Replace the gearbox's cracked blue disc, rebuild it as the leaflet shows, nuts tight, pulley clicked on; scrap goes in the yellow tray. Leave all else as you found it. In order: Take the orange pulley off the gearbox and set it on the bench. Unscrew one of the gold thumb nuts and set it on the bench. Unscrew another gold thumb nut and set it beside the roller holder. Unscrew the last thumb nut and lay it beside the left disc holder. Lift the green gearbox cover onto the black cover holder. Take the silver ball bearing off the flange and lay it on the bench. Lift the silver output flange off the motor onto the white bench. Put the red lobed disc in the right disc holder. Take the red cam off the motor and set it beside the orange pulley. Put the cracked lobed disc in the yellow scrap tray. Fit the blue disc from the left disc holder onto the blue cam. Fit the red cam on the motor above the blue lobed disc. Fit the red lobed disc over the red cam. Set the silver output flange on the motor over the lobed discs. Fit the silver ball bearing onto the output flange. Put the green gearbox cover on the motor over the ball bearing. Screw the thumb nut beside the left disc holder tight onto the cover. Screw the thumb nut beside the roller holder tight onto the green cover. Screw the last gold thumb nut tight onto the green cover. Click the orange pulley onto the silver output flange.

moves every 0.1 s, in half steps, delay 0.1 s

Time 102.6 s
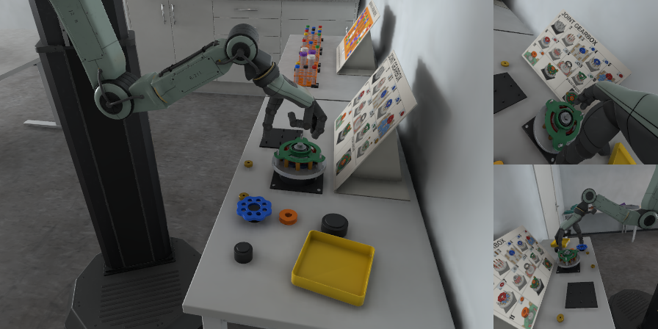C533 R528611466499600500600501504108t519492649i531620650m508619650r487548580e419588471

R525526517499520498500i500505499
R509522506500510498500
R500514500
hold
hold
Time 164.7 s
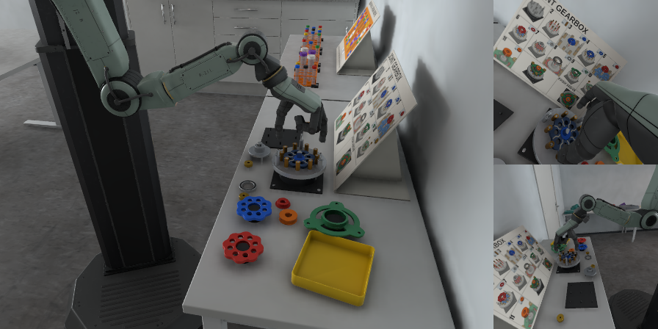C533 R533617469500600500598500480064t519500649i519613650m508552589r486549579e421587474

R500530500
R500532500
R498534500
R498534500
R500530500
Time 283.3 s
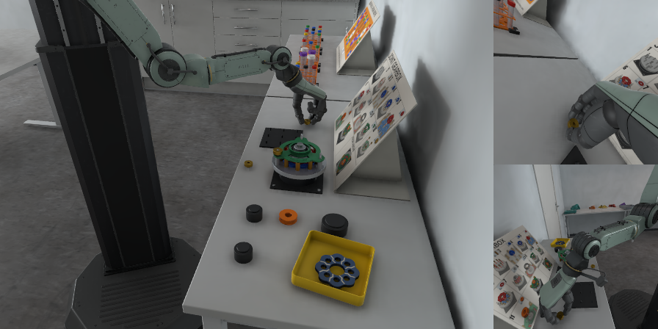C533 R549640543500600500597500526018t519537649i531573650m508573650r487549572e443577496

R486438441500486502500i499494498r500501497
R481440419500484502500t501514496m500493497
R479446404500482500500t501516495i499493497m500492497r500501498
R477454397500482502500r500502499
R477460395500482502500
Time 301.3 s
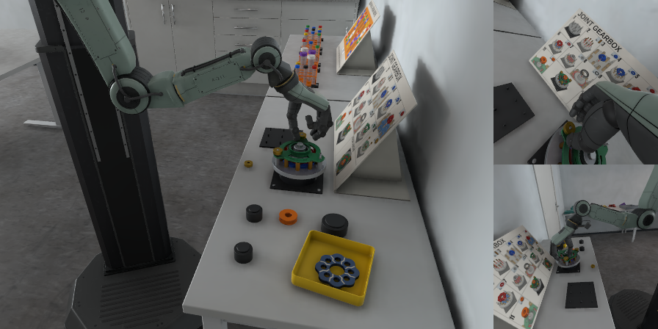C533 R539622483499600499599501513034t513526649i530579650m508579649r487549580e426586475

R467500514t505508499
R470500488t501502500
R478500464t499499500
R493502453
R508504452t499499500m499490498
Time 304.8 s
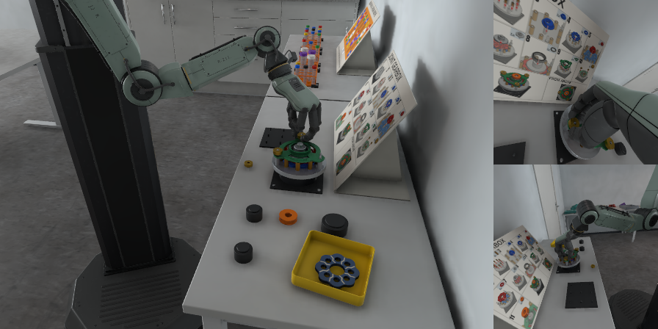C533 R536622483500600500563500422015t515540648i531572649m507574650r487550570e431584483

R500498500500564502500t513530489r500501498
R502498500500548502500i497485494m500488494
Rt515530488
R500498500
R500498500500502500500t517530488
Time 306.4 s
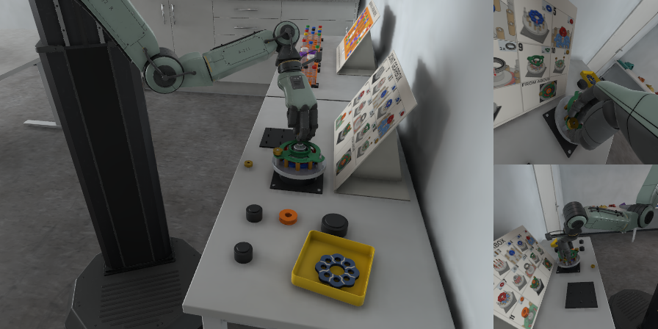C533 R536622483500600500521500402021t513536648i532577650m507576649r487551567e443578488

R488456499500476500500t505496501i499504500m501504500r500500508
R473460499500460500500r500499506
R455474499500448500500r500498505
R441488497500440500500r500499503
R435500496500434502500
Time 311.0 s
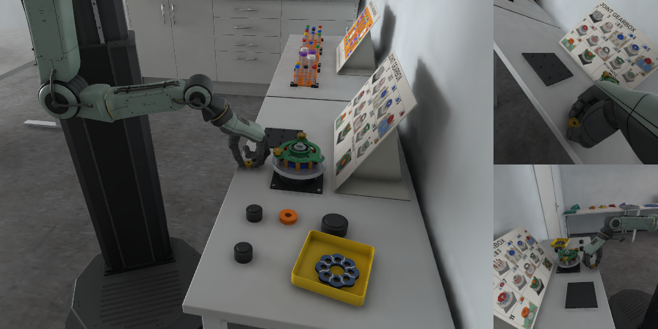C533 R498644482500600500599500514018t519538649i531575650m508576650r487548578e382589475

R500498500i499494498m500494498r500500497
R500492500t501510497r500500497
R500486500t501511497r500500497
R500474500500498500500r500501497
R502458499500496500500r500501497
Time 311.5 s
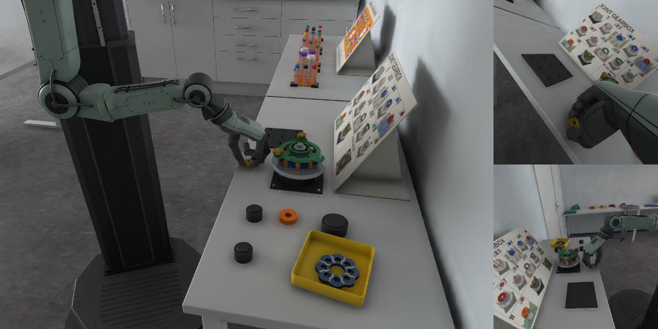C533 R498643482500600500599500514018t519538648i531574650m508576649r487548573e382589475

R512432495500490500500r500501497
R523412489500482502500
R543406478500474502500t502513497i499493499m499494498r500501498
R560412468500466500500t502515496i499493498r500502498
R574428461501462502500i499492498m499493497
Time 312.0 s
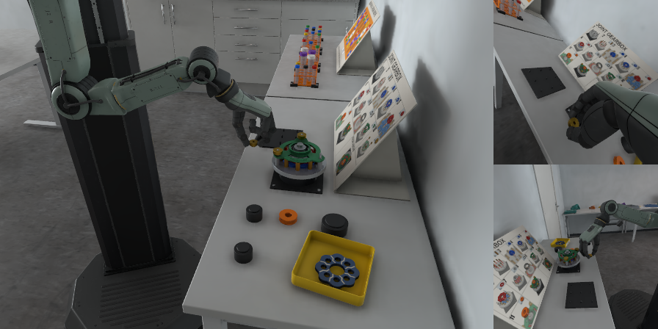C533 R503623479500600499596500527017t519539648i531574650m508575649r487550569e393590475

R581446457501462502500m500493497
R584462453500462500500
R587476452500462500500
R584488453500462500500
R577500458500464500500
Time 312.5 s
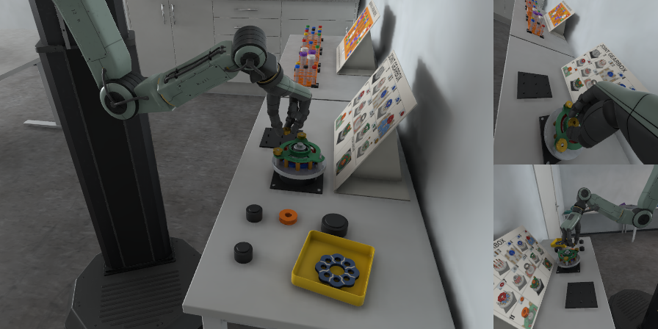C533 R525610467500600500580500560017t520539648i531574650m508575649r487551567e427585466

R571508462500466500500
R560518468500468498500
R546526474499470498500
R527526484499480498500
R510520494500490498500
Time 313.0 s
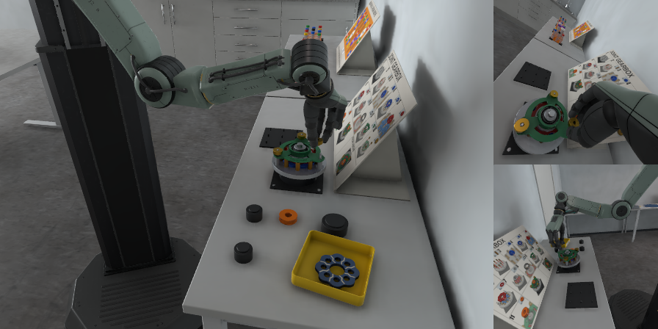C533 R543614457500600500556500583017t520539648i531574650m508575649r487551567e451573456

R500512498
R500502500498500500500
R500500500498500500500
hold
hold
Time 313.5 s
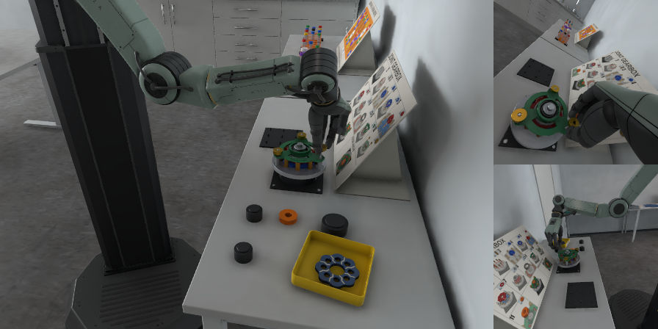C533 R544617456500600500552500586017t520539648i531574650m508575649r487551567e453571456

hold
hold
R498504500
R498510500
R498512500
R498510500
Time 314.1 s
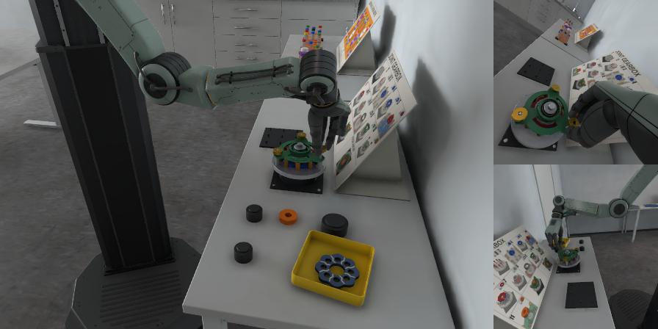C533 R544618456500600499552500586017t520539648i531574650m508575649r487551567e452572456

hold
hold
hold
R500504500t502517495i498491497m500492497
R500510500
R500510500t502518495
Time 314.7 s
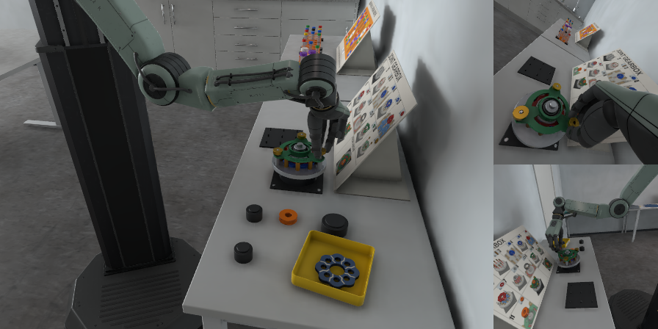C533 R544620456500600500552500586017t520539648i531574650m508575649r487551567e452572456

R500508502500506500500
R500504502500530500500
R500500502500558500500
R500500502500570500500
R500500502500568500500
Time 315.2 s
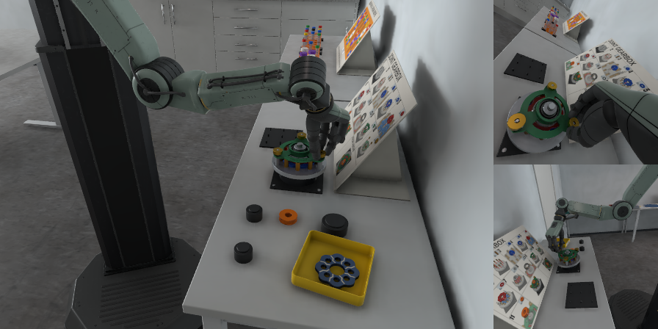C533 R544621456500600500570500572017t519539649i531574650m508575649r487551567e446576458

R501500502500542498500
hold
hold
Rt503514496i499494498m499494498
Rt501505499i500498499m500498499
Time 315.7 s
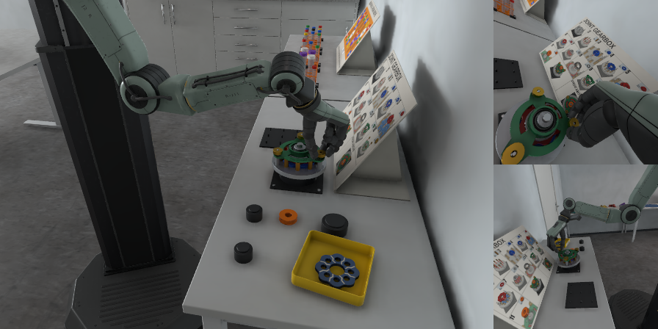C533 R544621456500600500589500546017t519539649i531573650m508575649r487551567e439580462

Rt500499500i500501500m500501500
R500500500500498500500
R500500500500500500500i500501500m500501500
R502500499t500500499i500501500m500501500
R516502487500502500500t500498500i500503500m500503500
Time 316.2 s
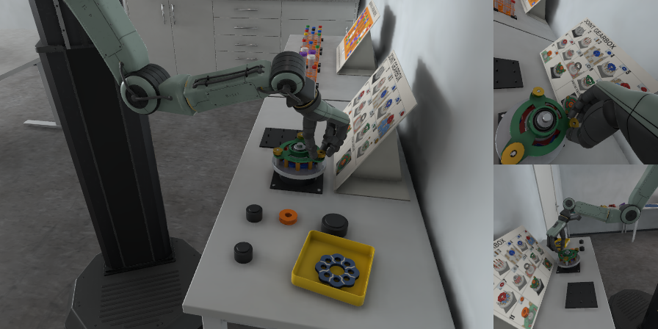C533 R544621457500600500589500546021t519536649i531575650m508576649r487551567e439580462

R528504480t500496500i500504500m500504500
R522502503m500502500
R505500530i500501500
R481500541t501501499m500499500
R465500539t505505499
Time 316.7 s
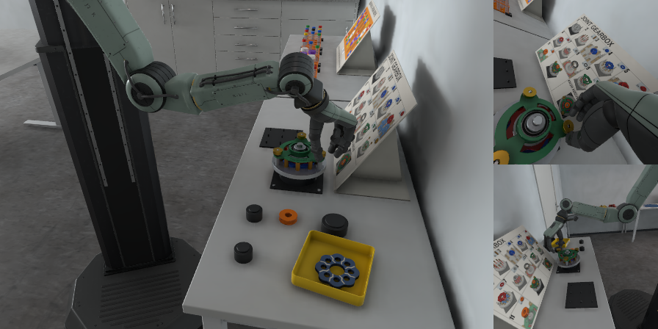C533 R548622456500600500589500545033t514528649i531579650m508580649r487551567e442579462

R463500517t507509499
R467502492r500499501
R483502471t501501500r500498506
R499502456i500501500m500499500
R514502454t499499500r500499506
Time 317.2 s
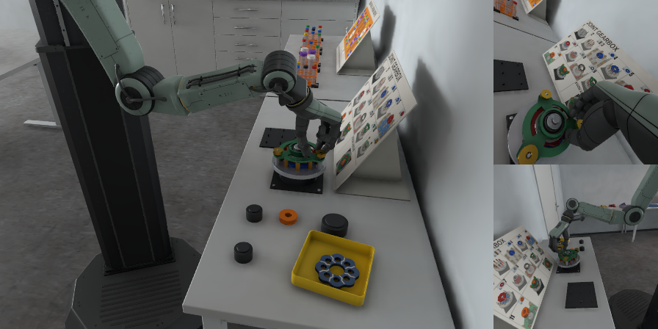C533 R541621459501600500589499546029t520534648i531579650m509585651r487550569e435582464

R525504465m499490497
R531502483i498495499m499492497
R532500506i498493499m500499499
R520498528m500501501
R502498542i500499500m500502501r500499503
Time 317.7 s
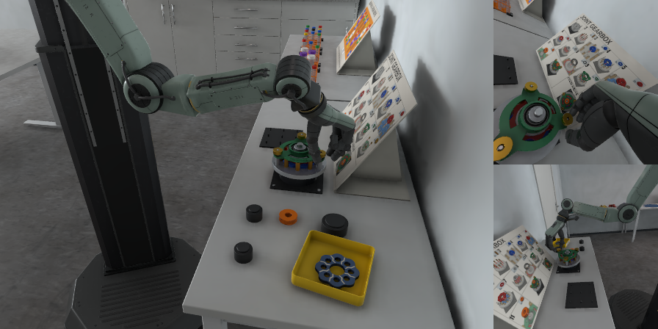C533 R547622453500600500589500545026t519533648i531579650m508577648r487549575e442579460

R481500541i500501500
R468502537t507505500m500501500
R465500518t509508500
R468500494t504505500
R481502468t500501500r500500501
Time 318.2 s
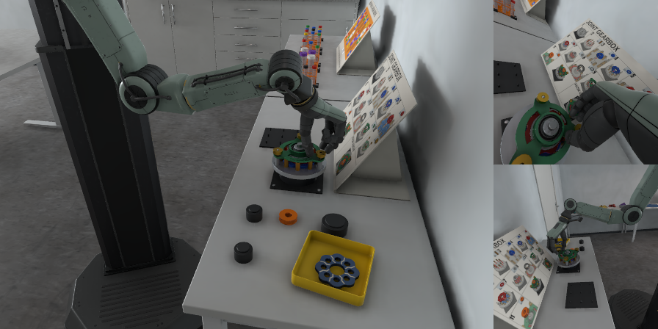C533 R543622461500600500589500545028t520532649i531579650m508579649r487548578e436582464

R497502456
R516502454t498499500m500494499r500500501
R528502464t499499500m499490498
R532502481m500492498
R530500505i499493499m500499500
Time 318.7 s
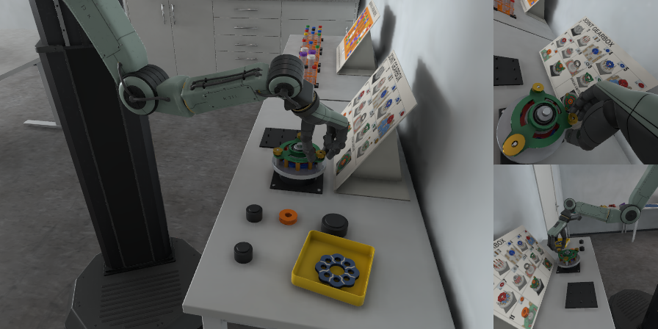C533 R544622453500600500589499546030t520533649i532585651m508580650r487548579e439580461

R519498530
R502498542i500499500m500502501r500500501
R481500541i500501500
R468502535m500501500
R467500516t507509499
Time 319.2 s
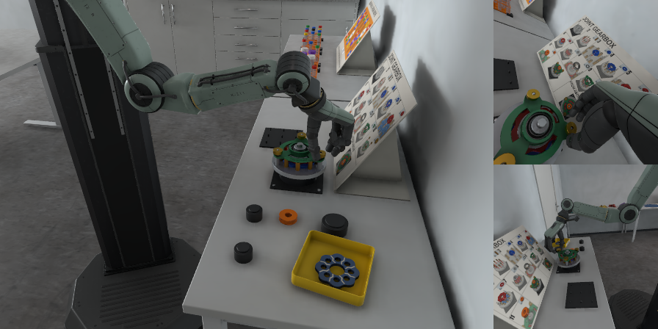C533 R546622459500600500589500545034t514526649i531578650m508579650r487548579e440580463

R469500492t503504500
R481500468t500501500
R497502456t499499500
R515502456m499494499
R528502464m499489497
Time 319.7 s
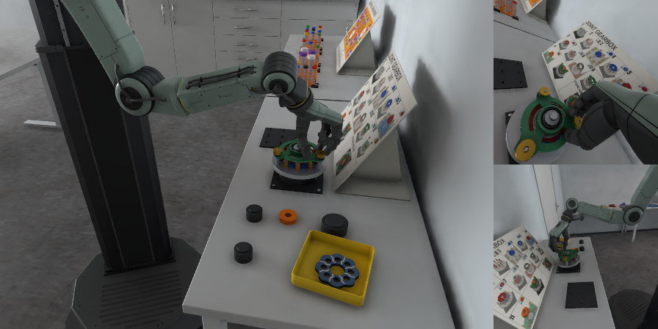C533 R541621457501600500589499546032t520533649i531579650m509588652r487548580e435582463

R534502482m499491498
R532500504i498493499m500498499
R518500527i499497500m500501500
R501500544i500499500
R481500543i500501500m500502501
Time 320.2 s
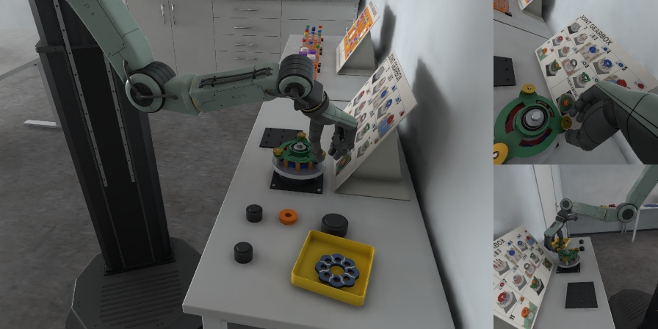C533 R548622455500600500589500545027t519532649i530579650m508578649r487548580e442578461

R468500537t506505500
R467500516t507509499
R469500492t503504500
R481502468t500501500
R497502456t499499500
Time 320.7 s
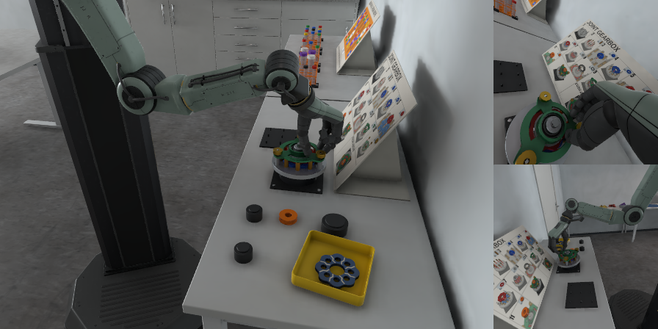C533 R541622461501600500589500545027t521534648i530579650m508580650r487548580e435582464

R516502454m499494498
R528502464m499489497
R534502482m500492497
R530500505i499493499m500499500
R517498529i500497500
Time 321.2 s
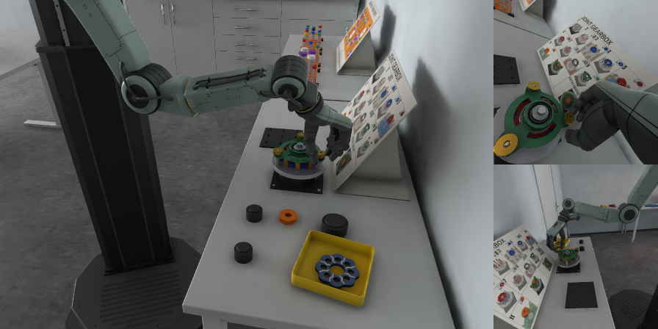C533 R546622452500600500589500546028t520533648i531581650m508578649r487548580e441579460

R502498542i500499500m500502501
R483500541i500501500
R468502535t506505500
R465500518t507509499
R468500494
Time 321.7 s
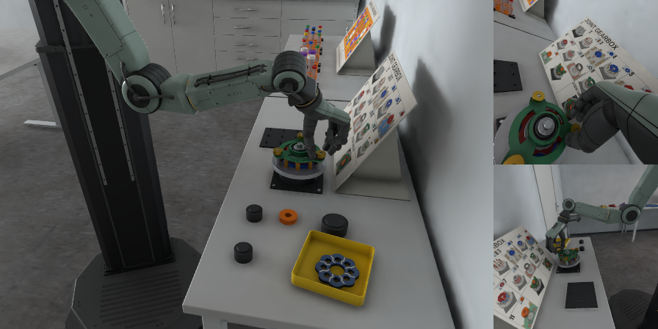C533 R544622460500600500589500545031t518530649i531579650m508579650r487548580e438581464

R483500469t500501500
R499502454t499499500
R516502454
R526502463t499499500m499490497
R532502481m500492497
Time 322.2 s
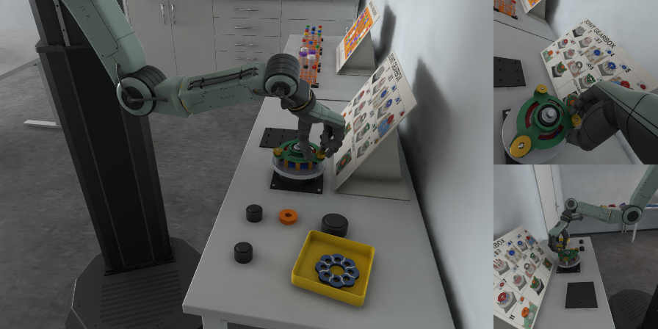C533 R542622455501600501589499546032t520533648i532584651m508584651r487548580e437581462

R532500506i499493499m500499500
R519498530
R502500542i500499500m500502501
R481500541i500501500
R468500535t506505500m500501500
